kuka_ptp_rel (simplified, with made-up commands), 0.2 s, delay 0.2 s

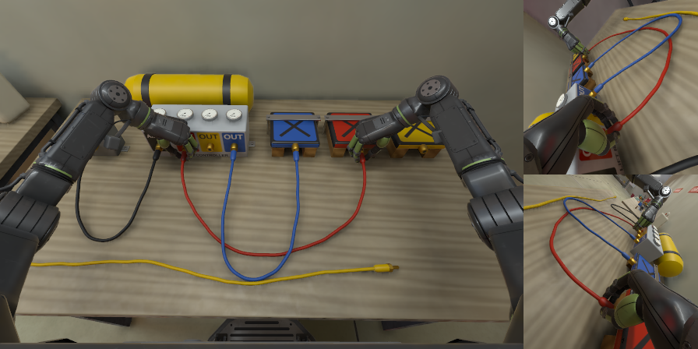R joints 54 35 -34 57 84 -93 -85, 548 -288 903, 4 -1 -100, -1 100 -1, 11, tips 18 34 125, 25 60 126, 8 59 126, -10 43 56, -22 42 51. L joints 52 36 -40 68 86 -83 -77, 553 228 903, 14 0 -99, 1 100 1, 11, tips 17 -36 123, 25 -62 125, 6 -62 125, -10 -43 56, -22 -42 51. Torso joints 458. Base. Head 0 53. Camera 93 0 1418, 60 0 -80, 0 -100 0

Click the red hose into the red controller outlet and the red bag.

R: PTP_REL {A1 -3.92, A2 2.66, A3 1.65, A4 7.01, A5 0.51, A6 2.57, A7 1.03}
R: GRIP(21.0)
R: SET_thumb({thumb_x -0.2, thumb_y -5.0, thumb_z -0.2})
R: SET_index({index_x 0.3, index_y 5.5, index_z -0.2})
R: SET_middle({middle_x 0.2, middle_y 5.3, middle_z -0.2})
R: SET_ring({ring_x 0.0, ring_y -0.6, ring_z 1.0})
L: PTP_REL {A1 -2.67, A2 2.06, A3 0.94, A4 5.04, A5 -0.31, A6 2.33, A7 0.75}
L: GRIP(16.8)
L: SET_thumb({thumb_x 0.6, thumb_y 1.5, thumb_z 0.2})
L: SET_index({index_x -0.1, index_y -2.3, index_z 0.1})
L: SET_middle({middle_x -0.1, middle_y -2.2, middle_z 0.2})
SET_base({forward 0.5, left 0.0, turn_left 0.01})
